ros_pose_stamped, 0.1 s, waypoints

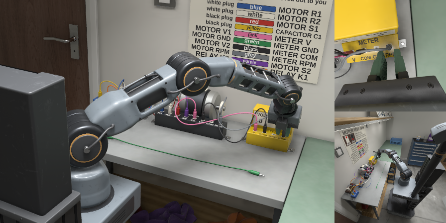R 612 -395 883, 47 1 -88, 3 -100 0, 18. Base. Camera -679 -585 1492, 82 39 -41, 44 -90 3
pose: {position: {x: 0.6117, y: -0.3952, z: 0.8826}, orientation: {x: -0.970, y: -0.017, z: -0.241, w: 0.002}}
gripper: {position: 0.0184}
base: {forward: 0.0000, left: 0.0000, turn_left: 0.000}

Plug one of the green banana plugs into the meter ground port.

pose: {position: {x: 0.5979, y: -0.3955, z: 0.9062}, orientation: {x: -0.970, y: -0.016, z: -0.244, w: 0.001}}
